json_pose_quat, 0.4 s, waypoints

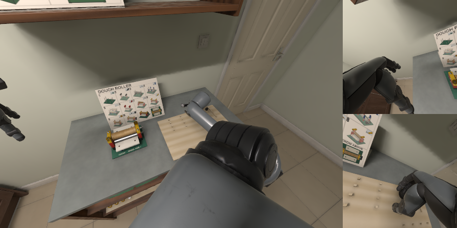R 319 -576 147, 0 1 -100, 57 -82 -1, 35, tips 16 21 123, 26 73 125, 6 73 124, -13 40 67. L 604 58 431, 0 0 -100, -100 0 0, 96, tips 17 13 122, 29 -106 123, 6 -107 125, -18 -107 121. Base. Head -53 47. Camera 98 -63 711, 41 -54 -73, -80 -61 0
{"right": {"position": [0.319, -0.576, 0.147], "rotation": [0.004, -0.953, -0.301, -0.003], "gripper": 0.035, "thumb": [0.016, 0.021, 0.123], "index": [0.026, 0.073, 0.125], "middle": [0.006, 0.073, 0.124], "ring": [-0.013, 0.040, 0.067]}, "left": {"position": [0.604, 0.058, 0.431], "rotation": [0.000, 0.707, -0.707, 0.000], "gripper": 0.096, "thumb": [0.017, 0.013, 0.122], "index": [0.029, -0.106, 0.123], "middle": [0.006, -0.107, 0.125], "ring": [-0.018, -0.107, 0.121]}, "base": [0.000, 0.000, 0.000], "head": [-0.920, 0.820]}

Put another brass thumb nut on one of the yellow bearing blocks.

{"right": {"position": [0.270, -0.645, 0.090], "rotation": [0.000, -0.977, -0.212, -0.001], "ring": [-0.013, 0.040, 0.066]}, "left": {"position": [0.604, 0.058, 0.430]}}
